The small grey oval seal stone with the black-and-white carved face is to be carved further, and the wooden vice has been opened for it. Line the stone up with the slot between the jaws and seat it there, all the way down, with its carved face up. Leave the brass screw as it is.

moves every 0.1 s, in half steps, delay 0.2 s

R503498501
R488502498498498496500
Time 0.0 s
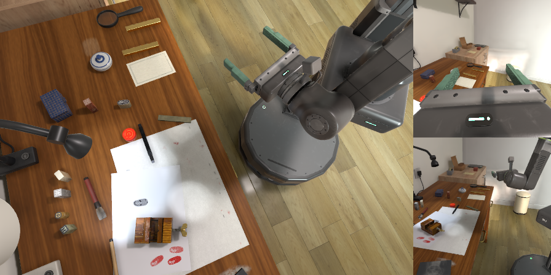C572 R528612342436507576575486564110e585521312

R467508494499496492500
R442512492500492485500
R420516491500490478500
R406520494499486477500
R401520497499484477500
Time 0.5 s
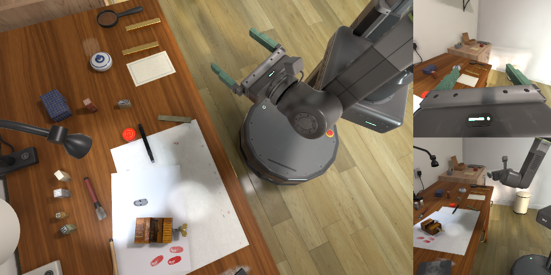C572 R515615340434515573570478568110e581522316

R400520499498484475500
R402522499497482473500
R403524496495480474500
R405524491493480473460
R408524489492480471460
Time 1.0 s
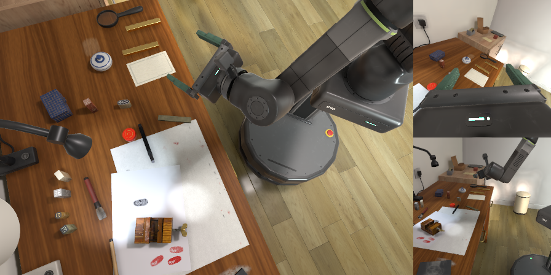C572 R485622339429535561549463579110e572525324

R415524490490480472460
R426522495488482472500
R434522498486482473500
R442526501483482477460
R447528503482480477474
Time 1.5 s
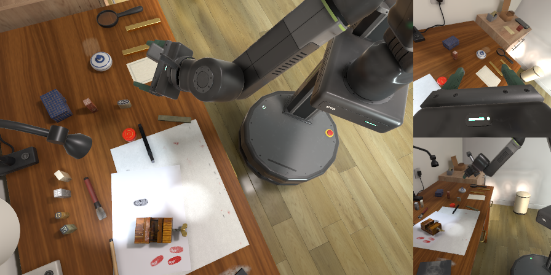C572 R465628338432557546527461588070e565529329

R454530504481478480500
R458532505478478485500
R464538502479476492500
R468544501479474496500
R475540502480478500500
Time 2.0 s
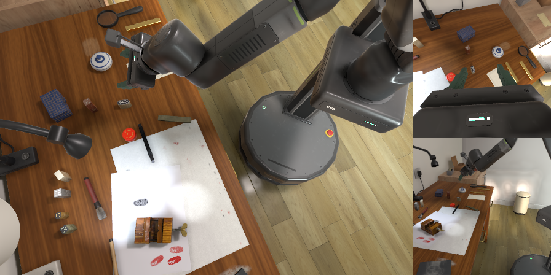C572 R451638338436574519502477597070e558535334

R483532501484484504500
R491528499489486505500
R491528499489486505500e482522503
R490542498486486508500e476530504
R492562497485482515500
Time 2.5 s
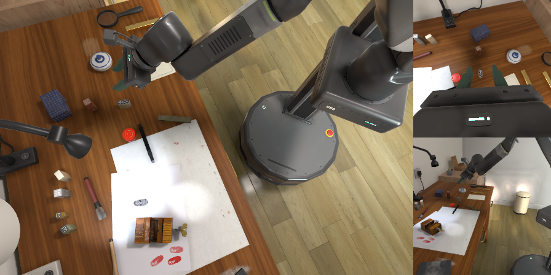C572 R446647338433574497486491599044e551541337

R496568502484482518500
R503564501486484519500
R507550501491490519500
R508536503494494516500
R506520504
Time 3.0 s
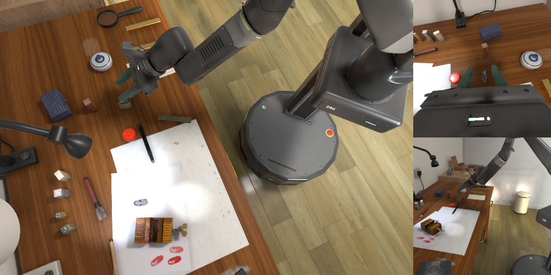C572 R444664338424561478473500596044e542554341

R503506503499500503500
R503498501
hold
hold
hold
hold
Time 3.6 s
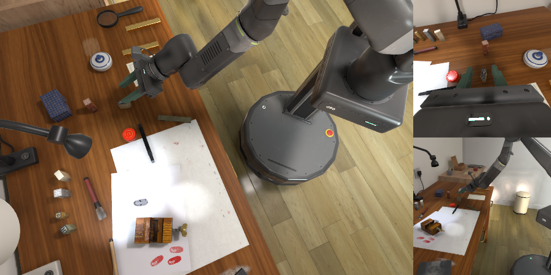C572 R445667339422557477472500596044e540556342

R504496498
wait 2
R500500500
R488510498500502500500
R476522495500506500500
R479536496500506500500
R488544497500504500500
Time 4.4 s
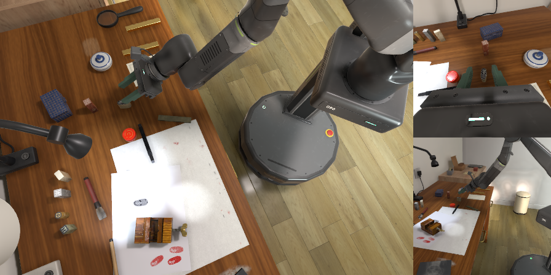C572 R443668338421558478473500596044e539559341

R496538500
R500526500
R503510501
hold
R502498499
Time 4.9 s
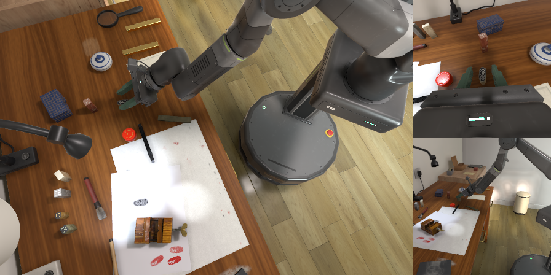C572 R440678338421558480476500597044e535567339

R502498499501500502460
R502498499501500502460
R503498501500500500460
hold
R503498501500500500463
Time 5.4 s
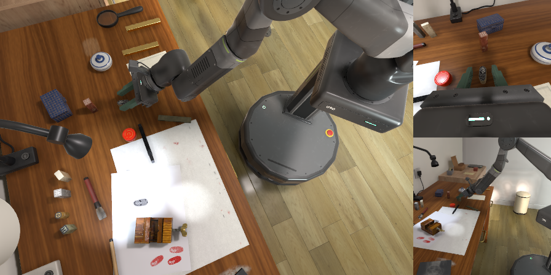C572 R440678338421557480475500597037e535567339

R502498499
hold
hold
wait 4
R501474497
R503450492500498500500
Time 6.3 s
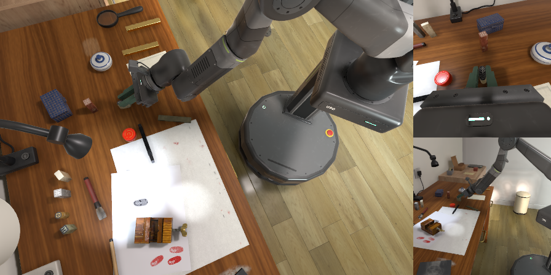C572 R440678338421558480475500597016e535567339

R510430472500490500500
R516424452501482502500
R526436428501474502500
R532458412503468501500
R534478405501466502500
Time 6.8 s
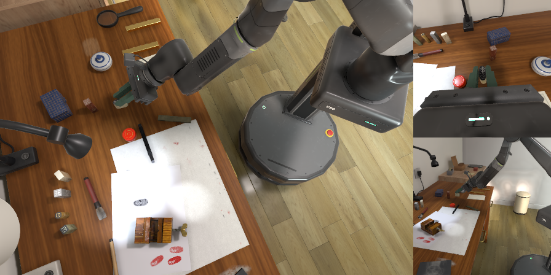C572 R444661325424557469461499592016e542554338

R535492403500464500500
R534498405500462500500
R534498407500462500500
R535498409498464501500
R533498410498464501500
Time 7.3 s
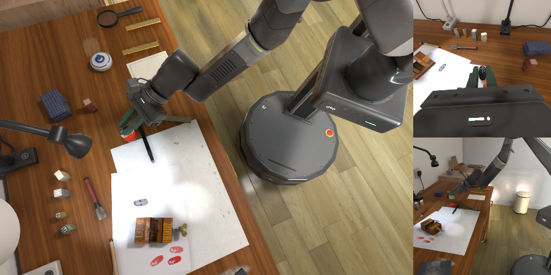C572 R452659301437558448435498576016e544552333

R534498407498462501500
R537498408500462500500
R538500410500464500500
R537500413498464501500
R535500413498464501500
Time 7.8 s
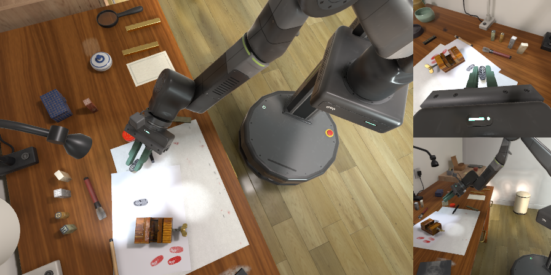C572 R463659274461558428412498547016e543555328

R532502417499464498500
R529504416499464498500
R527504415497464499500
R525506420497468499500
R520508430499472498500
